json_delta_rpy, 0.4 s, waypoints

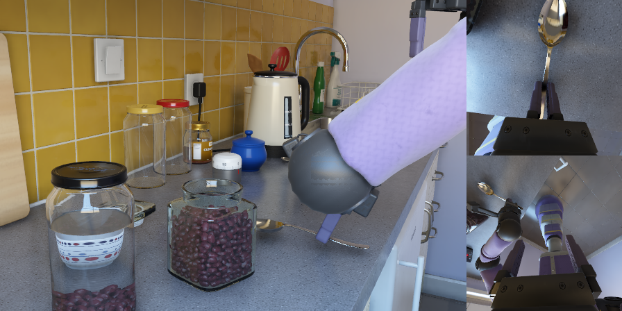R 326 37 290, 0 0 -100, 0 -100 0, 68. L 347 188 24, 24 28 -93, 76 -65 0, 9. Camera -262 544 289, 92 -32 -22, -32 -95 2

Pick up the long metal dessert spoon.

{"right": {"position": {"x": 0.0, "y": 0.2, "z": 0.0}, "rotation": {"roll": 0.1, "pitch": -0.1, "yaw": 0.0}}, "left": {"position": {"x": -15.6, "y": 22.1, "z": 80.0}, "rotation": {"roll": -9.9, "pitch": 5.5, "yaw": 7.8}, "grip": 0.00}}
